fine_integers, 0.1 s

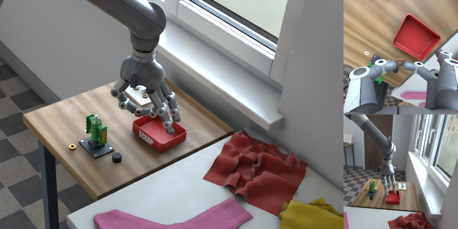R 592 -202 101, -1 1 -100, 10 -100 -1, 14, tips 0 -21 158, 30 97 175, 0 16 160, -30 100 174. Base. Camera -487 -713 1007, 74 29 -60, 42 -91 8
59199,-20224,10106,-31285,-1497,137,1415,0,-2135,15799,3034,9695,17534,0,1609,16025,-3034,10021,17425,0,0,0

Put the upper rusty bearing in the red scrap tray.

61650,-22813,8478,-31194,3392,-3,0,0,-1684,15476,3034,9443,17616,0,842,15671,-3034,9757,17502,0,-1,-1
